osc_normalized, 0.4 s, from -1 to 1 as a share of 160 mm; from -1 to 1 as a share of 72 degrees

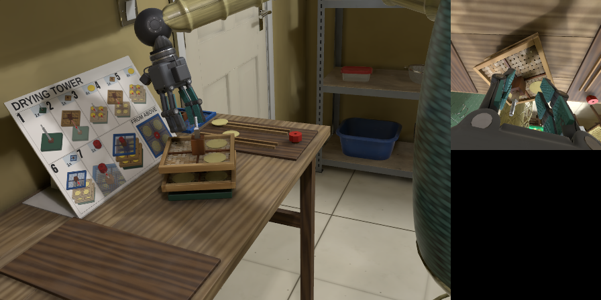R 746 -15 159, -33 1 -94, -6 -100 1, 51. Camera 1 714 560, 59 -69 -43, -78 -63 -7

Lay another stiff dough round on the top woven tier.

[0.198, -0.284, 0.062, -0.002, 0.004, 0.213, -0.11]
